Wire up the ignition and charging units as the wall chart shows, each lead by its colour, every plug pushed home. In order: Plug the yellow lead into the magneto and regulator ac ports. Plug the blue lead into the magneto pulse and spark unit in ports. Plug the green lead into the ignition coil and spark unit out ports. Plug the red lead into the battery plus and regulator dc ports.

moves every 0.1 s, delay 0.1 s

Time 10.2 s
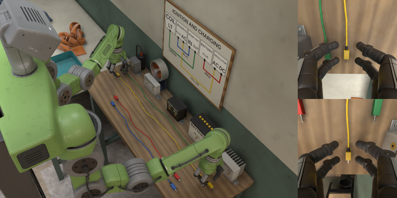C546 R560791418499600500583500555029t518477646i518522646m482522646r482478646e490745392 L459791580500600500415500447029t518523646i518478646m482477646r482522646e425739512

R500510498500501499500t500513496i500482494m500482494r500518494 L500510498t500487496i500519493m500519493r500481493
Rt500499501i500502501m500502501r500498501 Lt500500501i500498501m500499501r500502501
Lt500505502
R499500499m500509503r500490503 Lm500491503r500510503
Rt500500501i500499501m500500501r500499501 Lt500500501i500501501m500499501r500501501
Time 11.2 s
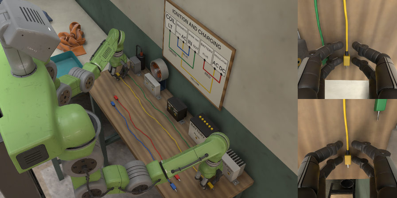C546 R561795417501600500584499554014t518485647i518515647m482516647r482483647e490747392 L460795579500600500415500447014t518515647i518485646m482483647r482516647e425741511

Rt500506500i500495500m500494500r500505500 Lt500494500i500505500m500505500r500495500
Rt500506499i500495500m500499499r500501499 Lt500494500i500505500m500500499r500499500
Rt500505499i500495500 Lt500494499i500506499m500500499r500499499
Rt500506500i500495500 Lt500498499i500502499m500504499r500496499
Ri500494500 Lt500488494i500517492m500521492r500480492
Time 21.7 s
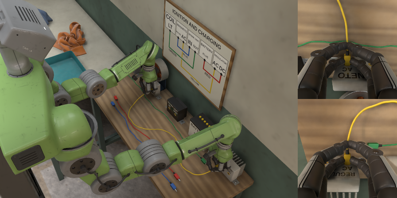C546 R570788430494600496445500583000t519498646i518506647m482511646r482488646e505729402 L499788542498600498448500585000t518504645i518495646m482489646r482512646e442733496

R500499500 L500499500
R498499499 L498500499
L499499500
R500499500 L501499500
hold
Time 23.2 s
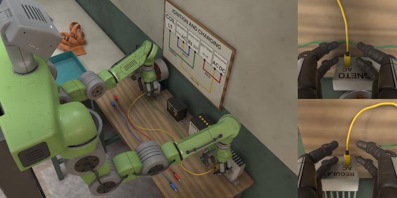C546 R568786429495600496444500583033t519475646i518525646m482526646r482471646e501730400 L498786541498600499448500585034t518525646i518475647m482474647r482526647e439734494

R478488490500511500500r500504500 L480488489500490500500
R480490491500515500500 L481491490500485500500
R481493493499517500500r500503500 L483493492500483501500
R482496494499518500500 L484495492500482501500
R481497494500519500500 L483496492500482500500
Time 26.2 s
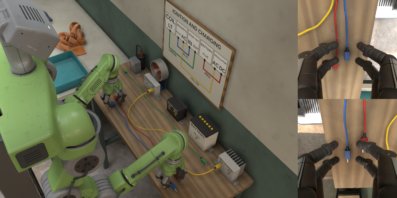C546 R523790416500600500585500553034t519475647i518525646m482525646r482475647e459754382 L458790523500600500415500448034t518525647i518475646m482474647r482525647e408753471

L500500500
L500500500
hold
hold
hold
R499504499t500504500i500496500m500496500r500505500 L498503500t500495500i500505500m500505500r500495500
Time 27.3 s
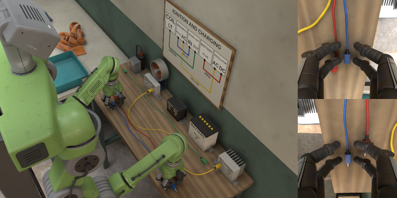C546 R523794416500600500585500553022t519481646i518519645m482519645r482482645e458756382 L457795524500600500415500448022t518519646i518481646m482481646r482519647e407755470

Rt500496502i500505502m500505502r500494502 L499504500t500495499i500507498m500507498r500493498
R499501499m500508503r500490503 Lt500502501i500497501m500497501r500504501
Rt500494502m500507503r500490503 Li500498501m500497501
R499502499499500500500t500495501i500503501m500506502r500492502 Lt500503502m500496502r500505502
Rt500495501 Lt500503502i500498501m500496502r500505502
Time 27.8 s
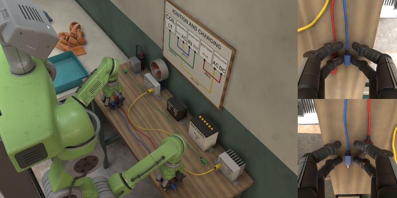C546 R523795416500600500585499553023t519481646i518520646m482519646r482481646e458756382 L457795524500600500415500448016t518516646i518484646m482484646r482515646e407755470

Rm500505501 L499502499t500503502
Rm500505501r500495501
Rt500501501i500498501m500499501r500500501 Lt500498501i500502500m500501501r500499501
Rt500504500i500496500m500496500r500504500 Lt500495500i500505500m500505500r500496500
Rt500505500i500495500m500495500 Lt500494500r500495500
Rt500506500i500494500m500494500r500506500 Lt500493499i500505500m500506499r500494499
Rt500505500i500495500m500494500r500505500 Lt500494500i500505500m500501500r500499500
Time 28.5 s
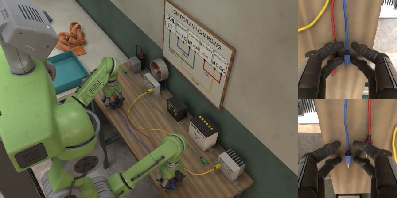C546 R523795416501600500585500553021t519481647i518518647m482519647r482480647e458756382 L457795524500600500415500448011t518513647i518486647m482486647r482514647e407755470

Rt500505500i500495500m500494500r500505500 Lt500495500i500505500
Rt500506500i500494500m500494500r500505500 Lt500495500i500505500
Rt500506500i500495500m500494500r500505500 Lt500495500i500505500
Rt500506500i500494500m500499500r500501500 Lt500494500i500506500
Rt500506499i500494499 Lt500493499i500507499
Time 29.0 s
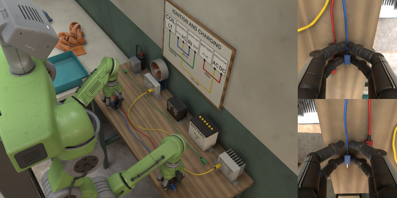C546 R523795416501600500585499553005t519488647i518510647m482514647r482486647e458756382 L457795524500600500415500448000t518507647i518491647m482486647r482514647e407755470

Rt500506499 Li500508499
Rt500506500i500494500 Lt500491496i500512495m500510497r500491497
Lt500480488i500527484m500526487r500474487
Rt500507499i500493499 Lt500470480i500540471m500538476r500462476
Rt500509496i500489495m500489496r500511496 Lt500468478i500543467m500541472r500459473
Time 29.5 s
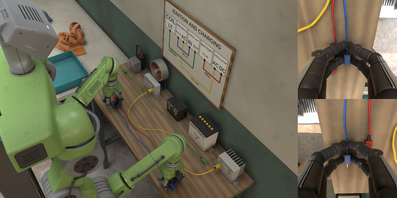C546 R523795416501600500585499553000t519493648i518506648m482514647r482486647e458756382 L457795524501600500415501448000t518505648i518493648m482488647r482513646e407755470

Rt500520489i500473484m500473487r500527487
Rt500530480i500460470m500460474r500539475 Li500541469m500540473
Rt500532478i500457467m500458471r500541472
R499502500t500529480i500459468r500541472 L500502500
R499498500 L500498500
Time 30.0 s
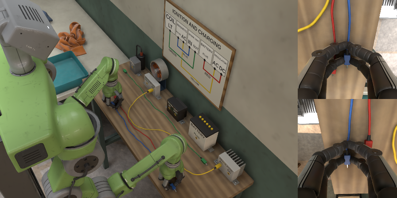C546 R523795416500600500585499553000t519496646i518504647m482511646r482488646e458756382 L457795524501600500415501448000t518503647i518494647m482488646r482512646e407755470

R499493500500499500500 L500492500
R499485500500493500500 L499485500500507500500
R499480499500486500500 L499480499500514500500
R499480499500482500500 L498480499501517500500
R499483499500483500500 L498483499501517500500
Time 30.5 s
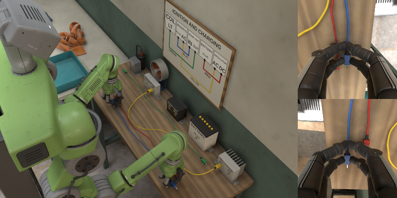C546 R523790416500600500579500561000t519496646i518505647m482511646r482488646e458753382 L457790524500600500410500457000t518503647i518494647m482488646r482512646e407752470

R499490499500489500500i500458467 L499490499500512500500
hold
R500500500 L500500500
hold
hold
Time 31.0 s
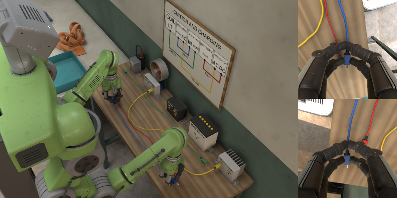C546 R523785416500600500568500573000t519496646i518505647m482511646r482488646e459749382 L457785524500600500404500473000t518503647i518494647m482488646r482512646e408748470

hold
hold
hold
R497496511500495500500 L504497504500507500500
R495492524500489500500 L509495509500514500500
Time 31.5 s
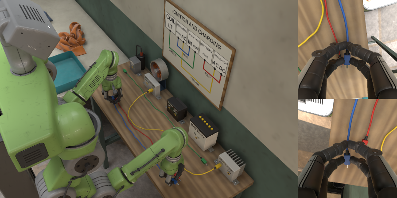C546 R523785416500600500568500573000t519496646i518505647m482511646r482488646e459749382 L457785524500600500404500472000t518503647i518494647m482488646r482512646e407748470

R494490534500485500500 L512494512499517500500
R493491540500483500500 L512494512499517500500
R491493543500482500500 L512494512500517500500
R491496543501482500500 L511495511500517500500
R491498543501482500500 L512495511500517500500
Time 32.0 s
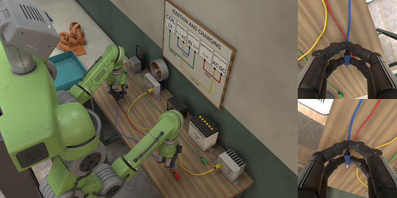C546 R520782434500600499546501589000t519496646i518505647m482511646r482488646e464745388 L463783530499600499400500501000t518503647i518494647m482488646r482511646e413744477

R492499543501482501500 L512496511500517500500
R492499543501482501500 L512497511500517500500
R492499544501482500500 L512497511500517500500
R491499544501481500500 L512498512500517499500
R491499543501481500500 L512498512500517499500
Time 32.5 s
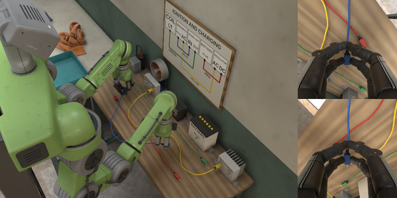C546 R515781458499600499515501599000t519496646i518505647m482511646r482488646e470743401 L470781537498600498405499532000t518503647i518494647m482488646r482511646e420740483

R492499543501482500500 L512499511500517500500
R492499543501482501500 L512500511500517500500
R492499543502482501500 L512501510500517500500
R492499543502482500500e504498517 L512503510500517500500e510484509
R494501542501482500500 L513504510500517499500
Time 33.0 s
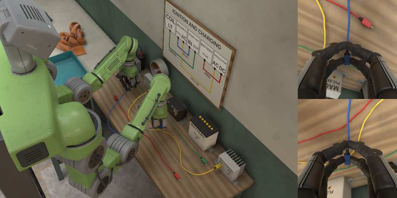C546 R511781481498600498480502598000t519496646i518505647m482511646r482488646e475739418 L476782543498600498420499561000t518503647i518494647m482488646r482511646e426737490

R496503542501482500500 L513505509500517499500
R501508539501483500500 L512507508500517500500
R507512532502485500500 L511508508501516500500
R511513521502490500500 L510509506501512499500
R511512511502495500500 L509508504500507499500
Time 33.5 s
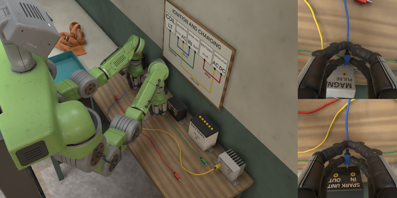C546 R510785503498600497451502587000t519496646i518505647m482511646r482488646e479733435 L483786549496600498443500582000t518503647i518494647m482488646r482511646e432732495

R507506503502498500500 L505504501
hold
hold
L499498499
hold
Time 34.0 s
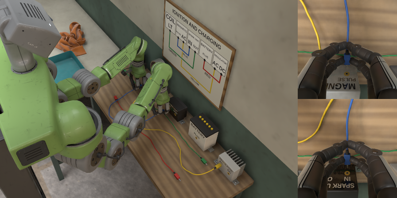C546 R513788506498600499447500585000t519496646i518505647m482511646r482488646e480731437 L486788551497600498448500586000t518503647i518494647m482488646r482511646e433732496

hold
R501500498
hold
L500499498
hold
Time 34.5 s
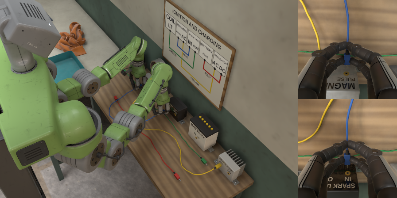C546 R513788506498600499447500585000t519496646i518505647m482511646r482488646e481732437 L486788551497600498448500586000t518503647i518494647m482488646r482511646e434732497

hold
hold
R503498501498499502500e507495508 L502498500501501500500e503504502
R506496503497499504500 L505497502501501499500e505503503
R507496504 L507497503
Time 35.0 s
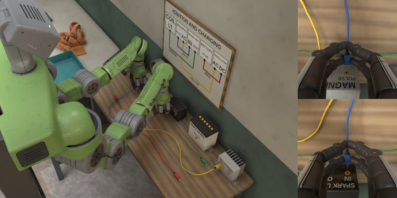C546 R514788507497600497446501584000t519496646i518505647m482511646r482488646e481731438 L486788551497600499449500586000t518503647i518494647m482488646r482511646e434733497

R507496503 L507497503
R505498501 L505499501
R504499500 L504499501
R504499501 L504499501
R505499502 L505498502
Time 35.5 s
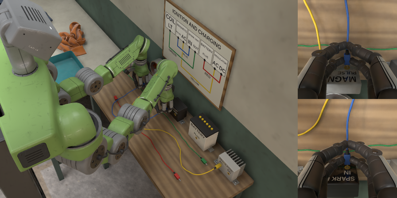C546 R517787509495600496446501584000t519496646i518505647m482511646r482488646e485727442 L490788553498600498449500586000t518503647i518494647m482488646r482511646e436732499

R507499503 L506498503
R508499503 L508499504
R509499504 L509499505
R510498505 L509498505r500461474
R511499505 L510498505
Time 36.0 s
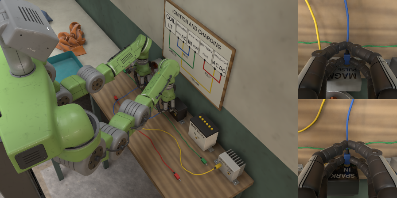C546 R518787510494600495446501584000t519496646i518505647m482511646r482488646e487723444 L491788554498600498449500586000t518503647i518494647m482488646r482511646e439731501

R511499505 L510499506
R509499505
Rm500460472
R506499503 L505498503
R503499500 L501498500
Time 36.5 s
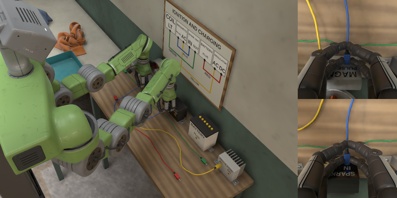C546 R519787510494600495446501584000t519496646i518505647m482511646r482488646e488720446 L492788555497600498449500586000t518503647i518494647m482488646r482511646e440730502

R500499499 L499498499
R499499498 L498498498
hold
R501499499 L501498499
hold
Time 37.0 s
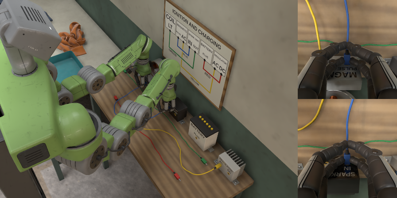C546 R519788510495600496446501584000t519496646i518505647m482511646r482488646e487724444 L492788554498600499449500586000t518503647i518494647m482488646r482511646e439731501

hold
R502499500t499528481i500459468m500460473r500541473 L501498500t500471480i500541469
Rt499518488i500470479m500471482r500530482 Lt500482488i500529480m500529483r500472484
Rt500496497i500497494m500494495r500507495 Lt500504497i500503495m500506496r500494496
Rt500482500i500517499m500512500r500490500 Lt500517499i500483499m500489500r500511500
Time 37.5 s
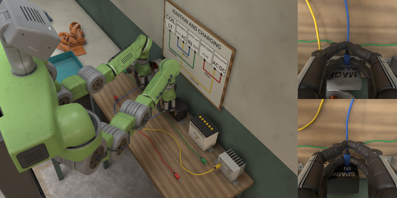C546 R519787510495600496446501584000t518495646i518505647m482511646r482487646e487724444 L492788554498600499449500586000t518504646i518494647m482488646r482512646e439731501

R501499499t500480501i500520501m500515501r500487501 Lt500522500i500479500m500486500r500514500
R499497498t500485502m500516501r500486501 L499498498t500517502i500480502m500486501r500515501
R493493493i500509501m500507501r500488501 L495496495t500507501i500491501r500509501
R487488487r500492500 L491492493i500498501m500497501r500503501
R485484476m500499500r500499500 L485489492m500501500r500499500
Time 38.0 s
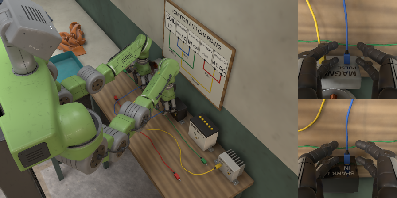C546 R518786509495600496446500584033t519475647i518524647m482527647r482472647e486725443 L491787554498600499449500586035t518525647i518474646m482473647r482527646e438731500

R488482466r500503500 L481487493i500501500r500498500
R501487458500500500500m500499500r500504500 L476486499
R514494454 L473488506500500500500m500501500
R521499453499500500500 L474492514
R524500453499500499500 L475496521
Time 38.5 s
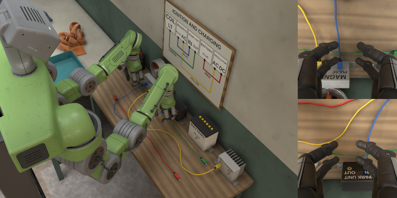C546 R518780490496600498446499584034t519475647i518525647m482525647r482474647e482734428 L480780554499600499449500586035t518525647i518475647m482474647r482525646e431731497

R525500453 L476498525500499500500
R524500453500500499500e503501473 L476499526501499500500e497500508
R524499453 L477499526
R524500452 L477498526
R524500453499501499500 L477499526
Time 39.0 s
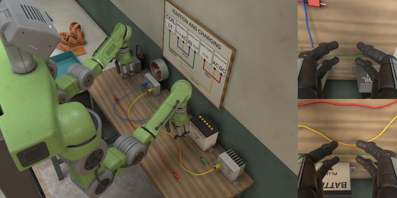C546 R532779466498600499446500584034t519475647i518525647m482525647r482475647e483737413 L467780568499600499448500586035t518525647i518475647m482475647r482525646e427730503

R524500453500501499500 L477500526501499499500
R524500453500500499500 L478504524
R523502454 L480508521
R521510460500500499500 L485513516e496500510
R517518467 L491517510e498501506
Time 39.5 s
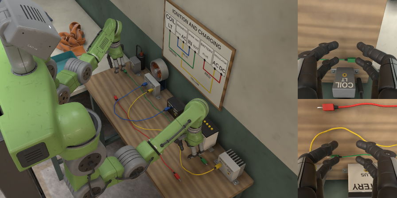C546 R545780442499600500447500585034t519475647i518525647m482525647r482475647e484738401 L456783582500600499448501585035t518525647i518475647m482475647r482525646e424728512

R510522479e499510492 L496517504501499500500
R504520490500500499500 L498513501
R501513496 L498507500
L499502499
R499500499
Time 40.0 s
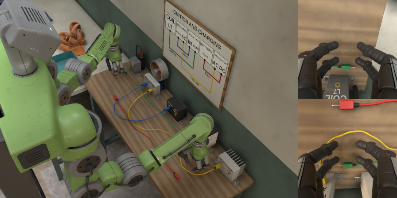C546 R549789435500600500447500585034t519475647i518525647m482525647r482475647e483743397 L454790584500600500447500585035t518525647i518475647m482475647r482525646e423730513

hold
hold
hold
L500498498
hold
hold
